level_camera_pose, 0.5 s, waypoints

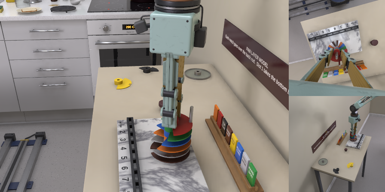R 64 365 603, 0 100 0, 29 0 96, 38. Base. Camera 1377, 0 47 88, 100 0 0
R516591401500600500529500596038 B500500500

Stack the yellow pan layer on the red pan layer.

R516586401500600500528500596046
